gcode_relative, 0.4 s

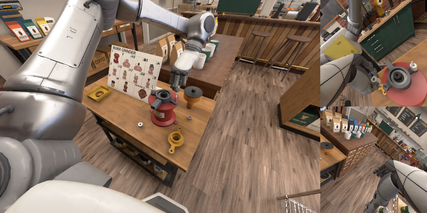R 406 -389 444, 0 0 -100, 100 0 0, 104, tips 9 -10 133, 25 112 135, 7 113 135, -11 113 131. L 535 139 247, -2 0 -100, 99 -14 -2, 10, tips 16 -37 133, 26 -64 135, 7 -63 135, -11 -47 60. Base. Head 25 45. Camera 128 33 545, 64 30 -71, 42 -91 0

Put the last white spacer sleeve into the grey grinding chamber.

T2 G91 G1 X0.0 Y1.1 Z-7.1 A0.4 B0.2 C0.0 S0.0
